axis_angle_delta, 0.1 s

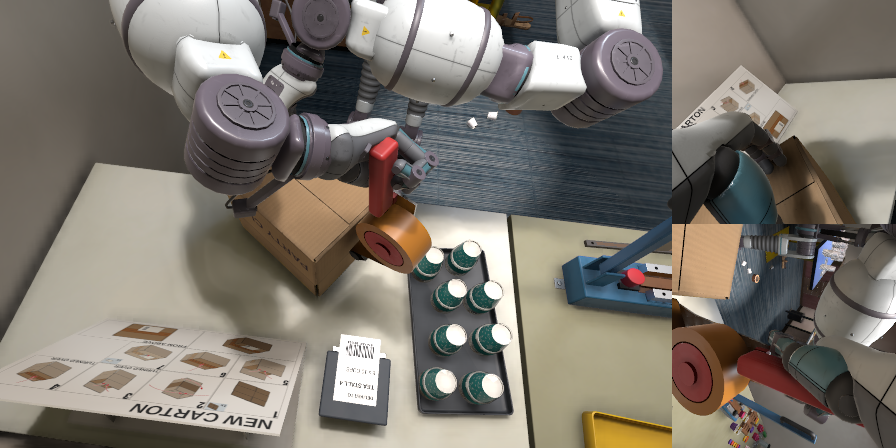R 771 154 395, 14 91 -38, -98 7 -19, 0, tips 84 118 98, 32 62 96, 7 57 83. L 662 -136 238, 0 -1 -100, -91 42 0, 86, tips 22 -5 154, 29 -111 155, 6 -111 154. Base. Camera 1032 104 784, -44 -12 -89, -33 95 3

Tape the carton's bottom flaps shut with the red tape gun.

right position: -0.6 -1.9 -0.9; rotation: -0.98 -0.15 -0.10 0.4; thumb: -0.1 0.0 0.1; index: 0.0 -0.1 -0.5; middle: 0.0 0.1 -0.5
left position: -0.1 0.1 -1.3; rotation: 0.97 0.26 0.03 0.5; gripper: 8.8; thumb: 0.0 0.0 0.0; index: 0.0 -0.1 0.0; middle: 0.0 -0.1 0.1
base: 0.0 0.0 0.0
